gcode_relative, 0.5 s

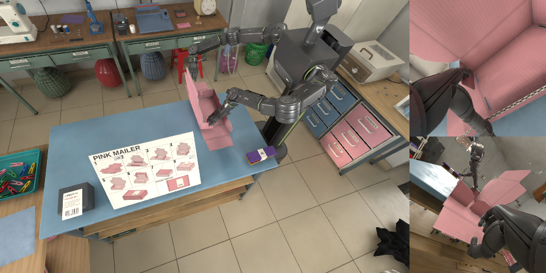R 565 -293 847, 11 42 -90, 24 87 43, 15, tips 14 20 90, 14 59 91, 5 37 62, -9 34 56, -18 33 50. L 526 82 871, -13 -1 -99, -99 -10 13, 81, tips 13 31 89, 17 -110 90, 4 -111 91, -11 -111 88, -26 -105 69. Base. Camera 870 713 1777, -21 -50 -84, -95 30 6

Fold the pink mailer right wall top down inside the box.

T1 G91 G1 X0.0 Y0.0 Z0.0 A0.0 B0.0 C0.0 S15.3
T2 G91 G1 X-0.9 Y-0.5 Z-3.0 A-0.3 B3.1 C-0.1 S80.6
T2 M100 (ring) 1.0 0.6 -0.7
